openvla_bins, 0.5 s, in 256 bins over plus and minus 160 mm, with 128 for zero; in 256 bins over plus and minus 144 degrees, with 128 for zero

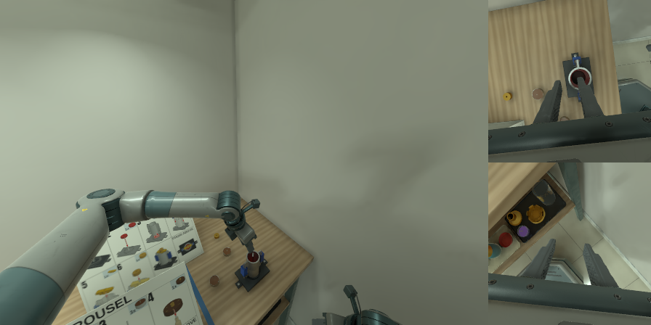R 279 571 564, -14 67 73, 96 26 -5, 56. L 13 327 641, 23 77 60, 62 36 -70, 32. Base. Camera 1546, 0 -89 -45

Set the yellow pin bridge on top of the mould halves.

128 128 128 128 128 128 111 24 128 103 128 128 128 64 128 128 128
